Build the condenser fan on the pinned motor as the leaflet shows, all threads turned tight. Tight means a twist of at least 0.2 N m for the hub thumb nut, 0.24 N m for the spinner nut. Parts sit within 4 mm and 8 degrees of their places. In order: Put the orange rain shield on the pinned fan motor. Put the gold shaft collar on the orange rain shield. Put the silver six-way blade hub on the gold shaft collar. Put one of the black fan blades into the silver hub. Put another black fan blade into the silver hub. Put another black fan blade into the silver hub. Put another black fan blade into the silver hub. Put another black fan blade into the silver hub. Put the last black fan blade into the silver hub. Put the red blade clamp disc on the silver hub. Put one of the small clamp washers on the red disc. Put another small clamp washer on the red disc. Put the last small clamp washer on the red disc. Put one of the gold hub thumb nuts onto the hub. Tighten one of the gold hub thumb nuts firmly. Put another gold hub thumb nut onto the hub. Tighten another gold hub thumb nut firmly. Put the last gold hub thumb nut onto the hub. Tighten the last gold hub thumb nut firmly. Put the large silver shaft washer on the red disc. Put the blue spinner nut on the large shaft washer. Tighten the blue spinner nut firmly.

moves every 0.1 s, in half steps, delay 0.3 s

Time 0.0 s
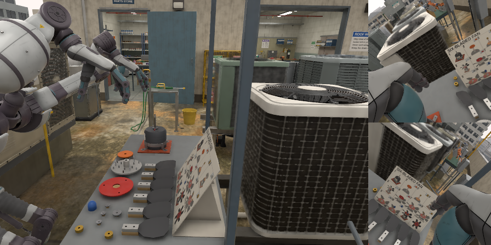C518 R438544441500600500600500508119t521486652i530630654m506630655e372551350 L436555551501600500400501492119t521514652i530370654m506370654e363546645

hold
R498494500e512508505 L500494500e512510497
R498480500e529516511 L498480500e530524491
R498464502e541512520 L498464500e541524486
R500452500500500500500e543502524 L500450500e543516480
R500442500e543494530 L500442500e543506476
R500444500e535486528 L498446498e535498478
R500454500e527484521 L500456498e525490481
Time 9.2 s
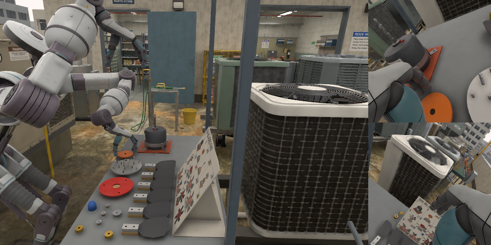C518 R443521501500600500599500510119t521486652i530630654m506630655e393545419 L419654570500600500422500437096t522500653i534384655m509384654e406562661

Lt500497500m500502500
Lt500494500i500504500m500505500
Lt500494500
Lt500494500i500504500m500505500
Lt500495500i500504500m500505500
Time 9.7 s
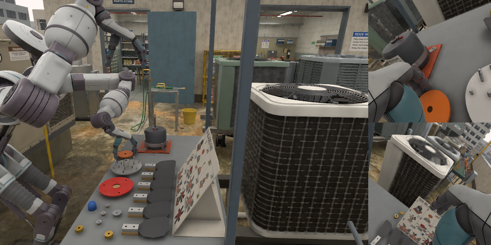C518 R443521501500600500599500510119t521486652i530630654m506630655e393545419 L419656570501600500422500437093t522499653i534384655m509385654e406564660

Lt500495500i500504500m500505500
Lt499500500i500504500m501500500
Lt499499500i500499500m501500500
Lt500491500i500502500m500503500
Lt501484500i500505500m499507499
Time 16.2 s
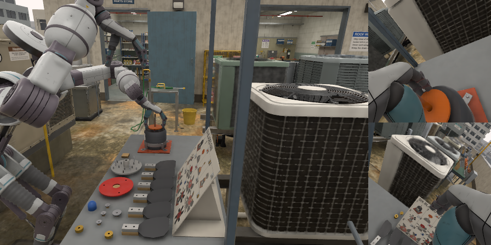C518 R443521501500600500599500510119t521486652i530630654m506630655e393545419 L459625607500600499405500468083t522493653i534389655m508389654e376548698

Li500497500
Lt500503500i499500500m500499500
L500496500i500501500m500501500
L500484500i500501500m501501500
L500464500t499500500
L500430500e490468503
L500402498e488452501
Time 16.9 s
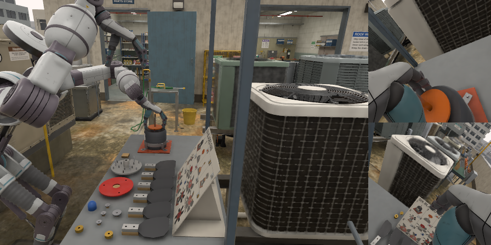C518 R443521501500600500599500510119t521486652i530630654m506630655e393545419 L459625607500600499405500467090t522497653i534387655m508386654e376548698

L502388498e488450499
L507394492t500498500i500502500m500502500e495450492
L520426471t500495500i500505500m500505500e518462473
L540458445t500492500i500508500m500508500e546472449
L558502418500496502500t500490500i500510500m500510500e574490423
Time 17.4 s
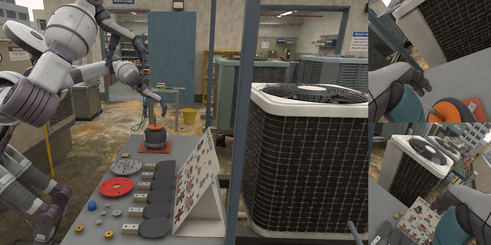C518 R443521501500600500599500510119t521486652i530630654m506630655e393545419 L459604607501600499405500467090t521497653i534387655m509387654e374540698

L571526403500494500500t500489500i500511500m500511500e587498402
L574548397500492500500t500490500i500511500m500511500e590514394
L572554399500492498500t500490500i500511500m500511500e584520390
L569562401500492498500t500491500i500511500m500511500e576530393
L567566403500492498500t500491500i500505500m500505500e570538391
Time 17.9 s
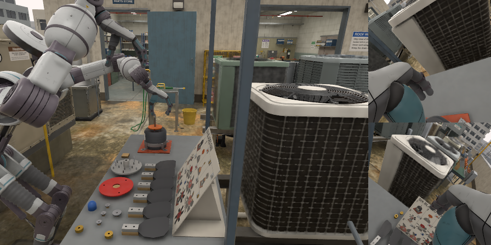C518 R443521501500600500599500510119t521486652i530630654m506630655e393545419 L472599590499600499406499465064t521484653i534401655m509400654e386534684

L567570405500492498500t500492500i500505500m500505500e564542386
L567574405500492498500t500497500m500504500e554546386
L567578407500492496500t500501500i500501500m500501500e549550385
L565582408500492496500t500496499i500503499m500502499e543554381
L565580412500494496500t500499500i500501500m500501500e535558382
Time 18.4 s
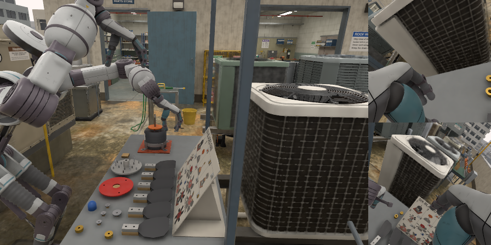C518 R443521501500600500599500510119t521486652i530630654m506630655e393545419 L489615565499600499409498458038t521471653i534413655m509412654e406541656

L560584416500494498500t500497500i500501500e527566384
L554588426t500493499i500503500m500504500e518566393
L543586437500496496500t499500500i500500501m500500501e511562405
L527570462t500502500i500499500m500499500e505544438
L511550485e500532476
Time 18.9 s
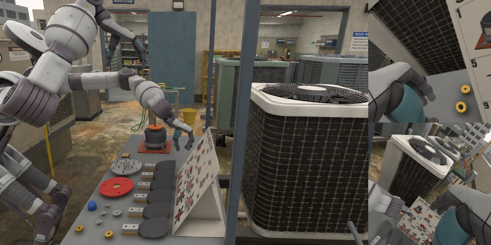C518 R443521501500600500599500510119t521486652i530630654m506630655e393545419 L505635543498600500412498453033t522469653i534415654m509415654e416555626

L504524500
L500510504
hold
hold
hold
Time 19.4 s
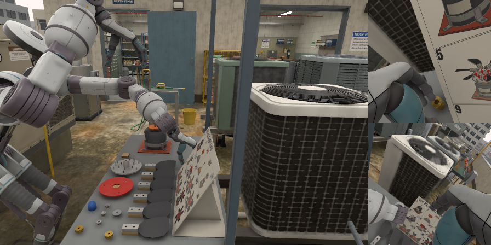C518 R443521501500600500599500510119t521486652i530630654m506630655e393545419 L510648536500600500413500451034t521469653i534415654m509415654e418566612

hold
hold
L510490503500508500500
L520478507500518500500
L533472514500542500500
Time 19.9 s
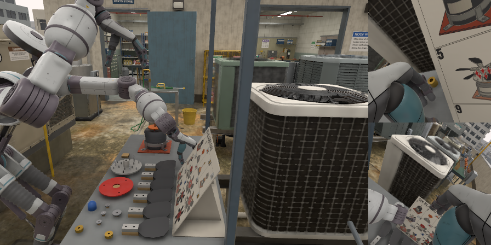C518 R443521501500600500599500510119t521486652i530630654m506630655e393545419 L510648536500600500413500452034t521469653i534415654m509415654e418566612

L541474517500564502500e496488556
L549478522498576500500e496494560
L549480520498576500500e492494552
L543488517498570500500e495508536
L539492515496564500500e496516524
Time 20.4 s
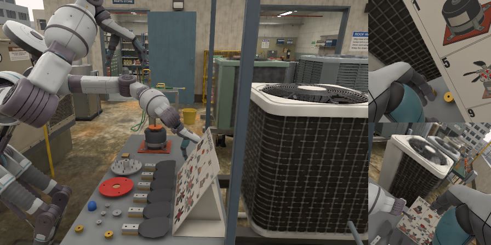C518 R443521501500600500599500510119t521486652i530630654m506630655e393545419 L517643538499600501401500483034t521469653i534415654m509415654e417564619

L537498513496558500500
L535502515498554500500
L533514512498552500500
L533520512498550500500
L523532508498536500500
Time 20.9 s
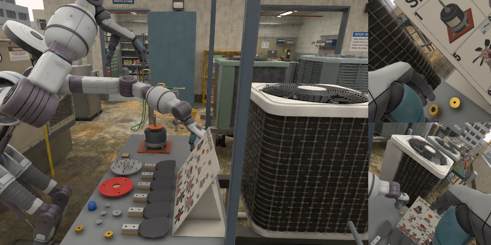C518 R443521501500600500599500510119t521486652i530630654m506630655e393545419 L528641542500600500408500540034t521469653i534415654m509415654e417566625

L512538505500520498500
L502530502
hold
L500500500
hold
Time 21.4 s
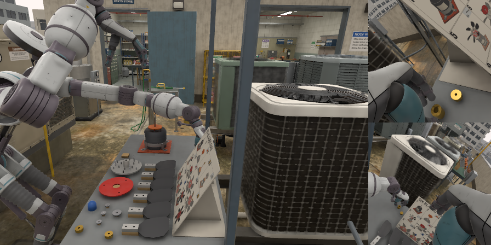C518 R444521501500600500599500510119t521486652i530630654m506630655e393545419 L533648545500600500425500566034t521469653i534415654m509415654e416579617

hold
L502510494
L505522486498500500500
L505532484
L505536490
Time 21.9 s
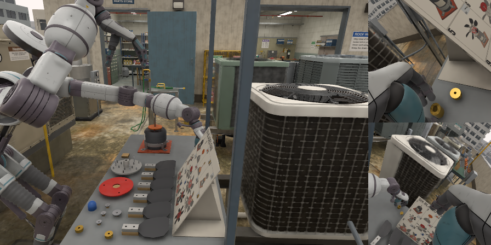C518 R443521501500600500599500510119t521486652i530630654m506630655e393545419 L533648545500600500425500566034t521469653i534415654m509415654e416580617

L502526498
L500512500
hold
hold
Lt500496500i500504500m500504500
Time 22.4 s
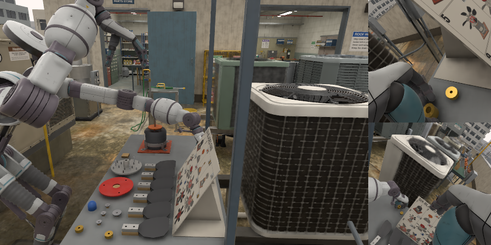C518 R443521501500600500599500510119t521486652i530630654m506630655e393545419 L534655542500600499425501566034t521469653i534415654m509415654e416584611

Lm500505500
Lt500496500i500504500m500505500
Lt500496500i500504500m500505500
Li500504500m500505500
Lt500497500i500505500m500505500
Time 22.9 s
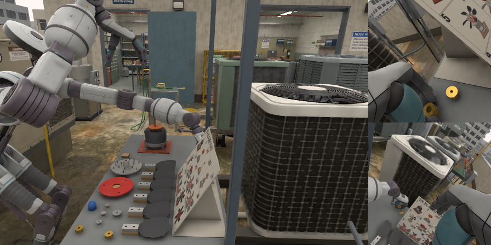C518 R443521501500600500599500510119t521486652i530630654m506630655e393545419 L534655543500600499425501566028t522467653i534418654m509418654e416584611

Lt500502500i500505500m500499500
Lt500499500i500501500m500501500
Lt500492498i499502499m500504498
Lt501485496i499504498m499507497
Lt501489497i499503499m499505498
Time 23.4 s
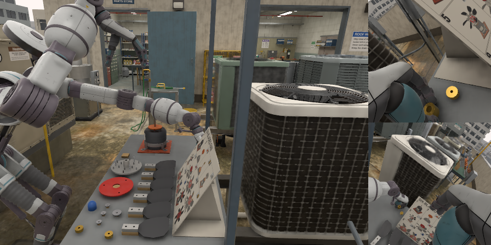C518 R443521501500600500599500510119t521486652i530630654m506630655e393545419 L534655543500600499425501566022t522466653i534424655m509422655e416584611

Lt501488497i499504499m500506498
Li499505499m500506498
hold
hold
L500482500
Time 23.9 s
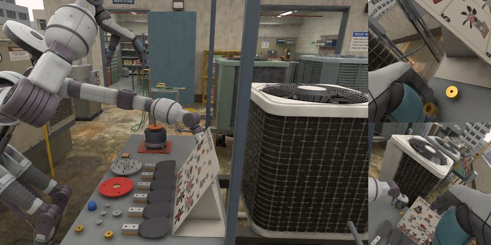C518 R443521501500600500599500510119t521486652i530630654m506630655e393545419 L534655543500600499425501566019t522463653i533423654m509423654e416584611

L498460502e505470520
L487424511t501488497
L472398524t501487497i499506498m500507497
L455384543t501485496i499507498m500508497
L440388556t501484495i499508497e485426627
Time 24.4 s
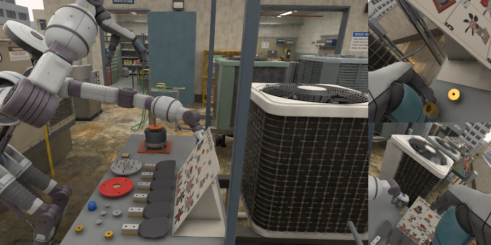C518 R444521501500600500599500510119t521486652i530630654m506630655e393545419 L534650543501600499425501566019t522463653i533423655m509423654e416582613

L427398569e472428636
L419406572m499509497e462438634
L412416578t501484496e457446625
L410422580e449450619
L408428583e441456616
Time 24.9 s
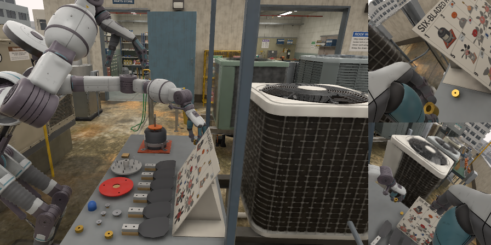C518 R443521501500600500599500510119t521486652i530630654m506630655e393545419 L520623555502600500425501566018t522462653i533424654m509423655e413565641

L404434585e436464612
L403438589e428468609
L401442589e420472606
L399448591e416480600
L399454591e413486596
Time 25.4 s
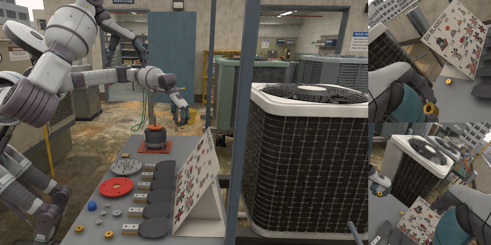C518 R443521501500600500599500510119t521486652i530630654m506630655e393545419 L496605575502600499425502566018t522463653i533424654m509424655e399552672

L399458591e405490591
L399472589e404494583
L414490576
L436508557
L466522532
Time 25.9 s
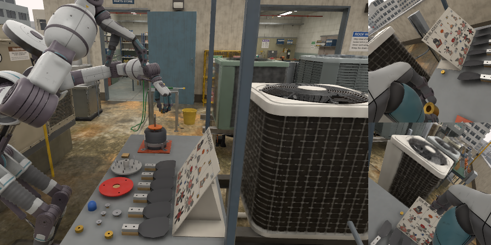C518 R443521501500600500599500510119t521486652i530630654m506630655e393545419 L473594595502600499425502566018t522463653i533424654m509424655e377547698

L489532511
L500524500
hold
L500500500
hold
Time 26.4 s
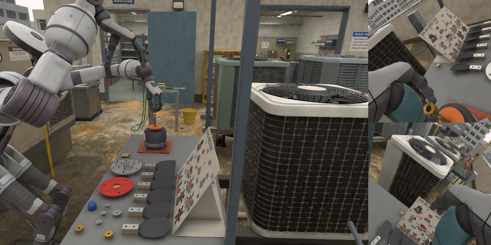C518 R443521501500600500599500510119t521486652i530630654m506630655e393545419 L459596608501600499425501566018t522463653i533424654m509424655e362550709

hold
L500502500502500498500
L498506500502500496500
L498508500
L498508500
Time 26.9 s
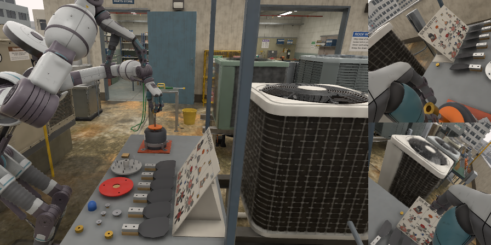C518 R443521501500600500599500510119t521486652i530630654m506630655e393545419 L459598608501600499425501566018t522463653i533424654m509424655e362551709

L500514500
L500520500
L500526500e498502502
L500530500
L500538500
